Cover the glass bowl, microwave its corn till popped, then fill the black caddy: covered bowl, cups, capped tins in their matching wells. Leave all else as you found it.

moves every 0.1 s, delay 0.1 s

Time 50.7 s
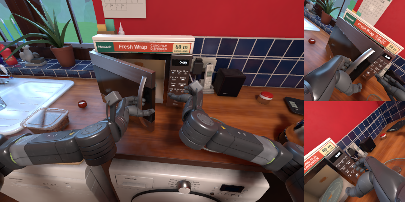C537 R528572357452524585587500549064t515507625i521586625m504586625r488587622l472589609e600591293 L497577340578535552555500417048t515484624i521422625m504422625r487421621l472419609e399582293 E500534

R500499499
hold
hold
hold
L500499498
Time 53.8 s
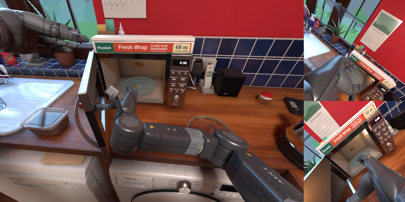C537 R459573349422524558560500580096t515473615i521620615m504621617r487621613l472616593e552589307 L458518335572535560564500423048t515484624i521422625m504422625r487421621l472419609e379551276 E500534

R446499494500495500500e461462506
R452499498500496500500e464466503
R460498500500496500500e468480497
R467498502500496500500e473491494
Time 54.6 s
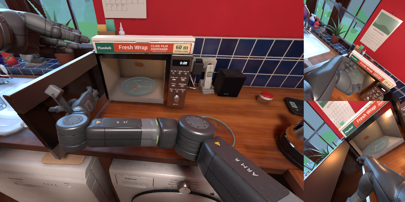C537 R425573349416524549550500587096t515473615i521620615m504621617r487621613l472616593e528574305 L458519335572535560564500423048t515484624i521422625m504422625r487421621l472419609e380551276 E500534

hold
hold
hold
hold
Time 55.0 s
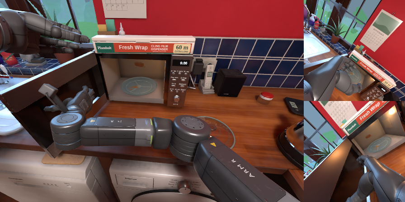C537 R423573349416524548550500587096t515473615i521620615m504621617r487621613l472616593e528574305 L458519335572535560564500423048t515484624i521422625m504422625r487421621l472419609e380551276 E500534

hold
R502499499 L502498499
R503499499
hold
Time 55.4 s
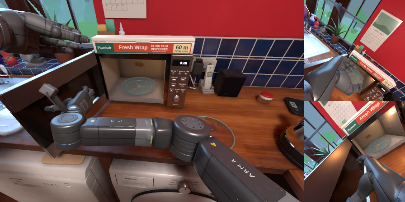C537 R423573349416524548550500587096t515473615i521620615m504621617r487621613l472616593e528575305 L458518335572535560564500423048t515484624i521422625m504422625r487421621l472419609e380551276 E500534

L502499498
hold
R502499499t500502501i500497502m500497502r500498502l500497502 Lt500502500i500498500m500498500r500498500l500498500
R511498501500500497500t500508505i500492506m500492506r500493505l500492506 Lt500508500i500492500m500492500r500492500l500492500
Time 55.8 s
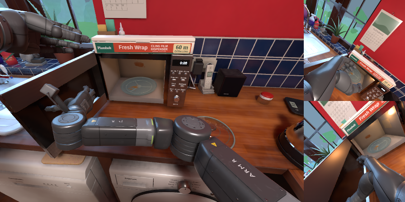C537 R423573349416524548550500587096t515473615i521620615m504620617r487621613l472616593e528575305 L458519335572535560564500423048t515485624i521422625m504422625r487421621l472419609e380551276 E500534

R523497503500501494500t500512507i500488508m500488508r500488508l500489508 Lt500513500i500487500m500487500r500487500l500488498
R537496505500502489500i500487507m500487506r500487507l500490507e526490511 Lt500512500i500488500m500488500r500488500l500490498
R546496507500503486500t500507504i500485505m500486503r500487504l500490505e533480513 Lr500493500
R552495508500503484500t500504502i500486502m500487501r500488502l500490505e538470513
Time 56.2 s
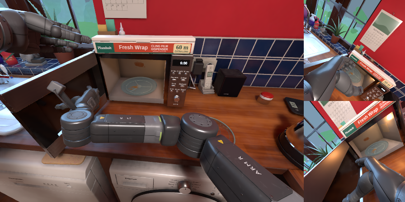C537 R434573351420534550551494586096t515484621i521607624m504607624r487608621l473602604e539570309 L459518335572535560564500423073t515497624i521409625m504409626r487408621l472407608e380550276 E500534

R553495507500504484500t500508503i500492501m500489501r500489500e539474510
R554496507500504484500t500512502i500491500m500488500r500487500l500499501e538485506
R553497507499503484500i500489500m500488500r500488500l500497501e538490504
R554495507499503484500t500509500i500488500m500488500r500487500l500492502e539487502
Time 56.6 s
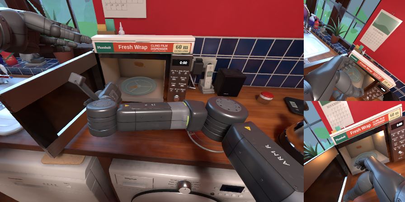C537 R457573355433551554553482583083t515495625i521593625m504592625r487593621l473594607e555563312 L458518335572535560564500423076t515499624i521408625m504408625r487407622l472406608e380551276 E500534

R554495507500504484500t500509500i500488500m500488500r500488500l500488502e537485500 L502499500
R553494507500504485500t500511500i500495500m500495500r500495500l499491500e536483497 L505492507499497501500
R553496506500503484500t500512500i500495500m500495500r500495500e537484495 L509487515497494503500
R554495506500503485500t500511500i500497500l500500499e537485493 L517486525495490504500
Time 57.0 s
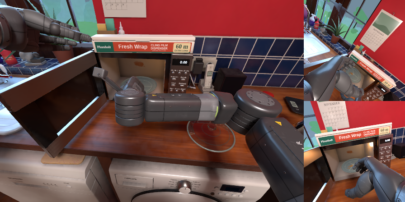C537 R482571358450566557551469580057t515508625i521580625m504580625r488581621l472580609e572556311 L460516338569537562567500425076t515499624i521408625m504408625r487407622l472406608e384547281 E500534

R554496506499504485500t500502500i500497500l500500499e536488492 L524493530493486505500
R554495506499504485500t501515498i500489499m500494499e536485489 L530507530493484506500
R553495505500503485500t500503500i500499500m500499500l500499500 L532521527493484507500
R553494504500503485500t501511499i500495500m500498500 L533530526494485506500
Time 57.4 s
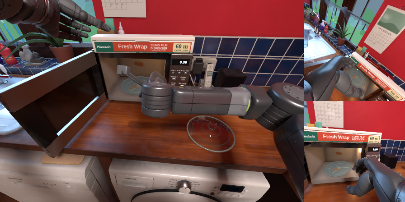C537 R502571361466574558548461578041t515518624i521573625m504575625r488578621l472580609e586551306 L468518350555547569579498439076t515499624i521408625m504408625r487407622l472406608e400538294 E500534

R552496505500503485500t500496501i500505501m500503501e534490484 L533534526494487505500
R552496508500503486500i500503500m500502500e531491483 L533530531496491504500
R551497510500503486500e530492482 L531524536498494502500
R493500499500500501500t500498500e497500502 L498499500500500500500
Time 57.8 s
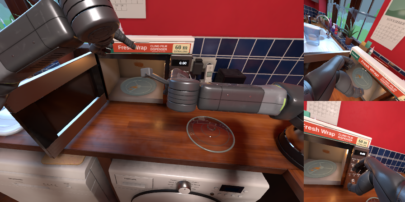C537 R526569365487580559541450576045t515517625i521577625m504577625r488578621l472580609e599547300 L478528359541555573587500451076t515499624i521408625m504408625r487407622l472406608e411538302 E500534

Re482505511
hold
hold
hold
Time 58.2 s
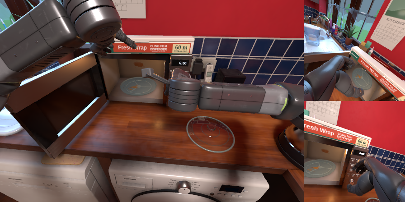C537 R520569363482579559543452577046t515516625i521577625m504577625r488578621l472579609e596548302 L478528359541555573587500451076t515499624i521408625m504408625r487407622l472406608e412538302 E500534

hold
Le496488494
Le492477488
Le489470483
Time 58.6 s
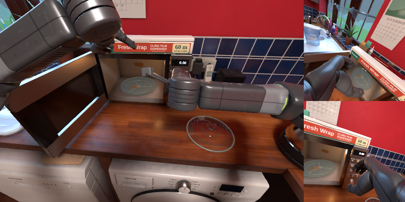C537 R519569363482579559543453577046t515516625i521577625m504577625r488578621l472579609e595548302 L478529359541555573587500451076t515499624i521408625m504408625r487407622l472406608e410534299 E500534

Le492471483
L500498497e494471482
Le497470481
Le498470480
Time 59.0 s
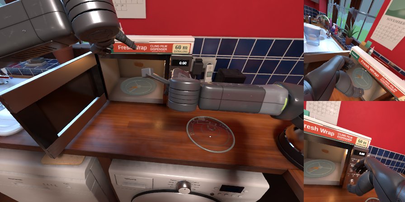C537 R519569363482579559543452577046t515516625i521577625m504577625r488578621l472579609e596548302 L478529359541555573587500451076t515499624i521408625m504408625r487407622l472406608e408521292 E500534

Le500472480
Le501478484
hold
hold
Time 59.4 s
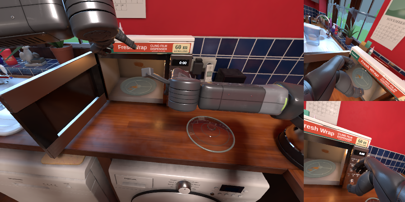C537 R519569363482579559543452577046t515516625i521577625m504577625r488578621l472579609e595548302 L478529359541555573587500451076t515499624i521408625m504408625r487407622l472406608e408513285 E500534

hold
hold
R501497499
R503487501
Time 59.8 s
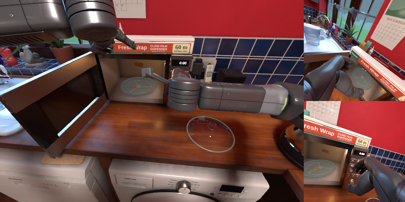C537 R519569363482579559543453577046t515516625i521577625m504577625r488578621l472579609e596548302 L478529359541555573587500451076t515499624i521408625m504408625r487407622l472406608e408513285 E500534

R506475503500500499500 L501500500
R510462506500500497500 L506504507500504500500
R512453508500501496500e502475493 L512510517500508500500
R513448510500501496500e501472492 L517515527500512501500
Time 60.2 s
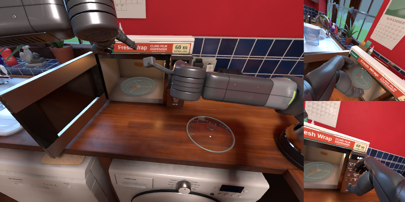C537 R523558365484579559542451577046t515516625i521577625m504577625r488578621l472579609e597541300 L479530362544555571585500448076t515499624i521408625m504408625r487407622l472406608e408515288 E500534

R513446510500501496500e500474492 L519517533500514501500
R516446511500501496500e499476492 L516512534500510500500
R520450513500501495500e499479492 L510506531500505500500
R528459517501502492500e502484492 L505500525
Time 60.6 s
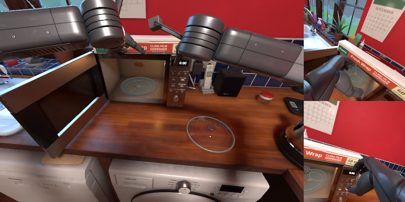C537 R530534371490581559539449577046t515516625i521577625m504577625r488578621l472579609e596531296 L487536376554556563576500435076t515499624i521408625m504408625r487407622l472406608e412520293 E500534

R537472521501503490500e506491492 L503499519
R543488525500503489500e510498493 L502498516
R545504526500503489500 L502499515
R541520523500502490500 L502498515
